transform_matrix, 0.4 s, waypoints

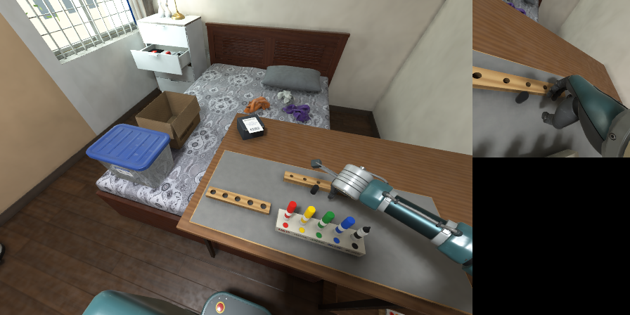R 563 -220 859, -1 0 -100, 90 -44 -1, 33, tips 15 23 124, 24 71 125, 7 71 125, -10 40 66, -21 39 60. Base. Camera 127 19 1446, 63 21 -75, 31 -95 0
matrix: 0.438 0.899 -0.007 0.563 0.899 -0.438 -0.002 -0.220 -0.005 -0.006 -1.000 0.859; gripper: 0.033; thumb: 0.015 0.023 0.124; index: 0.024 0.071 0.125; middle: 0.007 0.071 0.125; ring: -0.010 0.040 0.066; little: -0.021 0.039 0.060
base: 0.000 0.000 0.000

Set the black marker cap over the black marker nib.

matrix: 0.563 0.827 -0.002 0.587 0.827 -0.563 -0.004 -0.167 -0.004 0.001 -1.000 0.860; thumb: 0.015 0.022 0.124; middle: 0.007 0.070 0.125; little: -0.021 0.039 0.059
